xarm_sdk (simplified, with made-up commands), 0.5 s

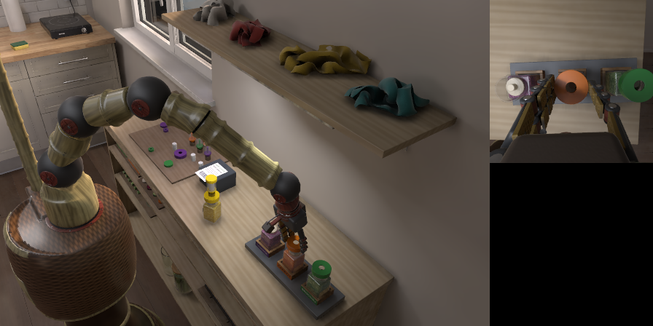R 545 -527 156, 29 2 -96, 0 -100 -2, 56. Base. Camera -130 -1107 1112, 50 63 -60, 79 -61 2
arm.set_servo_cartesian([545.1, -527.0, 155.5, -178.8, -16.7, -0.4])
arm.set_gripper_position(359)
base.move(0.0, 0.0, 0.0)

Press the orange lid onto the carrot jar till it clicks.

arm.set_servo_cartesian([544.7, -527.4, 151.7, -178.8, -16.7, -0.4])
arm.set_gripper_position(255)
base.move(0.2, 0.0, 0.0)
